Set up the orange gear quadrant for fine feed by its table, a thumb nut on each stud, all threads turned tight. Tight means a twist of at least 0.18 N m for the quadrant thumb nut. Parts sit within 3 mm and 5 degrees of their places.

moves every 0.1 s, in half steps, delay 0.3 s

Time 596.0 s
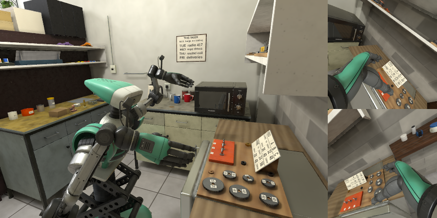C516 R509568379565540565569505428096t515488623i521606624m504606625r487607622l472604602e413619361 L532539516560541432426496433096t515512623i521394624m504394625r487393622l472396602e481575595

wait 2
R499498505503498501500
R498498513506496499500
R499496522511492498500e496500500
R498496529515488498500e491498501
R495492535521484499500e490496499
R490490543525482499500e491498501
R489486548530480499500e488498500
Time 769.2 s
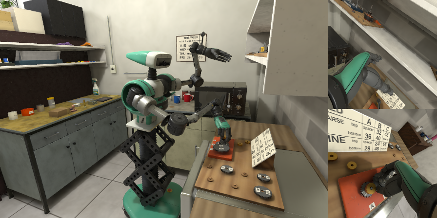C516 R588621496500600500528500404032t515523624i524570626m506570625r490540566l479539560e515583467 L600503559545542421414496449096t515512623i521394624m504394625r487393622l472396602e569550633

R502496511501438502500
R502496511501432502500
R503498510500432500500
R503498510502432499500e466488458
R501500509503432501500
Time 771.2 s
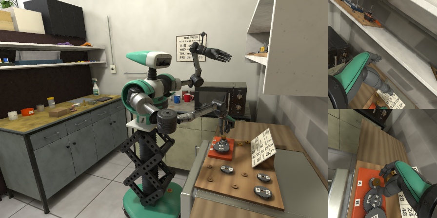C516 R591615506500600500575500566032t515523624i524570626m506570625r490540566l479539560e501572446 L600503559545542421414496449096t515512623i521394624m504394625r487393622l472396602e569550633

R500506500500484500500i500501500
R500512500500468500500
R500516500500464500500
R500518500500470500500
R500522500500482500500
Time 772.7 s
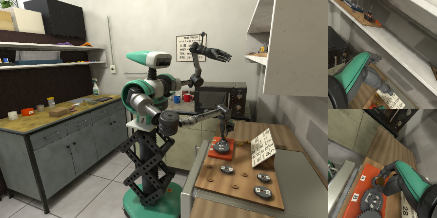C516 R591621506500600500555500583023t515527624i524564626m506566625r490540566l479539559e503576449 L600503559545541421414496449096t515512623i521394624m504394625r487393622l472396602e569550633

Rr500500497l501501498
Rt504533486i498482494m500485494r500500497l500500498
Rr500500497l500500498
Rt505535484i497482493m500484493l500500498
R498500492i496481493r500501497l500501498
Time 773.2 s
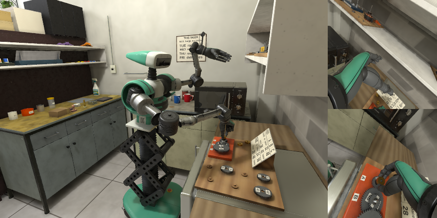C516 R590622506500600500555500583020t515529624i523564625m505565624r490540561l479540555e503576449 L600503559545542421414496449096t515512623i521394624m504394625r487393622l472396602e569550633

R495500484t504536484
R493500476t505537483i496479492m499482492l500501499
R490500471t505537481i496476490m499479490r499501499l500501499
R490500467t504535482i496474489
R489500462t504534482i496474490r499501499
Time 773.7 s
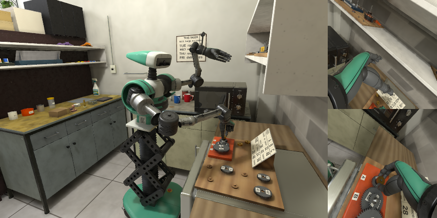C516 R590621505501600500555500584020t515532623i525566626m506567625r490541557l479541552e503576449 L600503559545541421414496449096t515512623i521394624m504394625r487393622l472396602e569550633

R487500459r500502499
R486502457e485490486
R486504464t502519489
hold
hold
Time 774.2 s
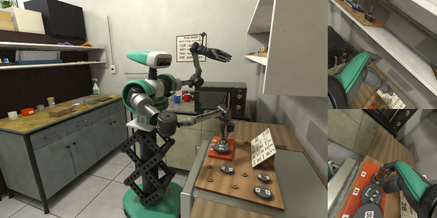C516 R589621501501600501555499584011t518548618i530576627m504569626r490543556l478542551e501576447 L601503560545541421414496449096t515512623i521394624m504394625r487393622l472396602e569550634

hold
R497506490t501515492i492474494m502482493
R497506495t500505497i497491499m501494498
R497506499t499500500i500501500m500501500
R499506505t500499500i500501500m500502500
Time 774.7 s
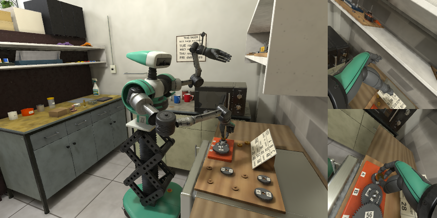C516 R588621499501600500555500583010t518547618i531576627m504568626r490543556l478542551e499575446 L600503559545541421414496449096t515512623i521394624m504394625r487393622l472396602e569550633

R502506511t500498501i500502500m500502500
R502506515t500497501i500502500m500502500
R501508518t499492501i499503499m500505499r500499501l500499501
R501508518t499485503i496496499m501503499r500499502l500500503
Rt500482504i494493499m502500499r500498506l500499503
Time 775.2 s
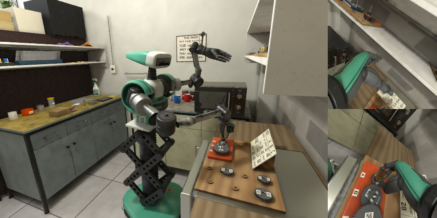C516 R589620500501600500556500583016t517544619i531578627m504571626r490543556l478542551e500575446 L600503558545542421414496449096t515512623i521394624m504394625r487393622l472396602e569550633

R499510505501500502500t501481505i495493500m502497500r500499504l501498506
Rt501481504i497495499r500499507
Rt502481504m501498500r500499505l500500503
Rt503480503r500499503l500500502
Rt503480503r500500502
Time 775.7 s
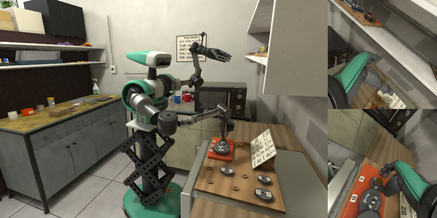C516 R590620503501600500555500583027t514531622i525574626m505573625r490541561l478540555e502575447 L600503559545541421414496449096t515512623i521394624m504394625r487393622l472396602e569550633

R499504498t501497500r500500501
R501490502t499509499
R500484504t499511499
R499488503t499508499
R497498499
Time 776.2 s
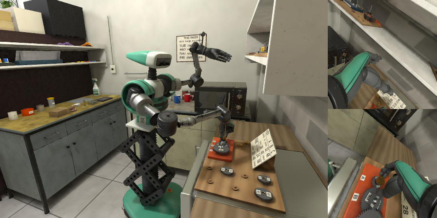C516 R589621503500600500555500583043t516513625i524571625m506571625r490540566l478539559e501576447 L600503558545542421414496449096t515512623i521394624m504394625r487393622l472396602e569550633

R497506499l500500501
R500510500t500502500i499498500m500497500
R500508500t500504500i499495500m500495500
R500506500t500504500m500495500
Rt500504500i500496500m500495500
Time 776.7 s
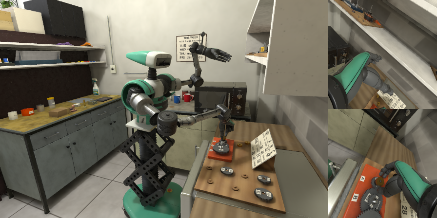C516 R589620503500600500555500583033t515523624i524571625m506571625r490540566l478539559e501575447 L600503559545542421414496449096t515512623i521394624m504394625r487393622l472396602e569550633

Rt500504500i500496500m500495500
Rt500499500i500496500m500499500
Rt500501500i500499500m500498499
Rt501517495i499493498m500491496r500500498l501500498
Rt503532488i498486495m499484493r500500497
Rt504537484i498483493m499482491l501500497
Rt504535485m499482492r500500497
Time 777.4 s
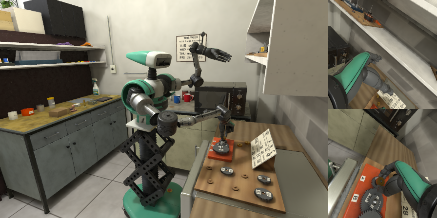C516 R589621503500600500555500583024t515526625i524565626m506565626r490540566l478539560e501576448 L600503559545542421414496449096t515512623i521394624m504394625r487393622l472396602e569550633

Rt503529489i498486495m499485494r500500497l501500497
Rr500500497
R498498501500502500500r500500497l500500498
R498498501500516500500r500500497l500500498
R500500500500530500500
R500498500500526500500r500501498l500501498
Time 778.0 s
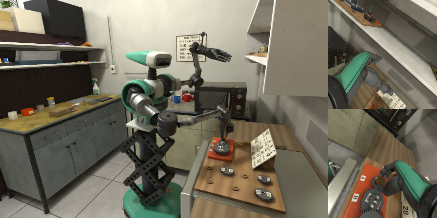C516 R589622503500600500555500583020t515528624i524563625m505564625r490540561l479539556e501576447 L600503559545542421414496449096t515512623i521394624m504394625r487393622l472396602e569550633

Rt506531487i497486495m501484493
Rt507535485i497484494m500481491
Rt508539482i496482493m500479490r499501499l500501499
R500498500500502500500t509540480i496481492m499479489
R500500500500518500500l500501499
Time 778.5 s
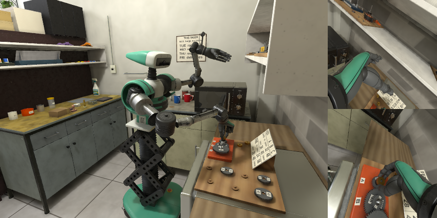C516 R589622503500600500568500574020t512529624i524563625m505564626r491541558l479540552e499576446 L600503559545541421414496449096t515512623i521394624m504394625r487393622l472396602e569550633

R500500500500532500500r500501499
R502498499499526498500e495490491
R502498499
hold
Rt513539481i496480492r500501499
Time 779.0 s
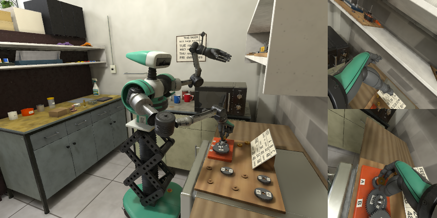C516 R589622503500600500573500569019t511529624i524562625m503564625r490541557l478541551e498576445 L600503559545541421414496449096t515512623i521394624m504394625r487393622l472396602e569550633

R503498501500504500500
R503498501500516500500
R503498501500524500500
R503498501500520500500t514540480
hold
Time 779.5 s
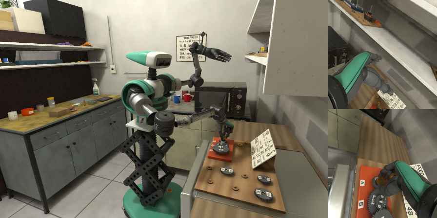C516 R589622503500600500578500562018t510530623i524563625m502563625r490543556l478542551e498574444 L600503559545542421414496449096t515512623i521394624m504394625r487393622l472396602e569550633

hold
Rt515540480i497477491m503483492
Rt512531488i498483494m502486494
Rt504511497i499494498m500495498
Rt498500500i499500500m498500500
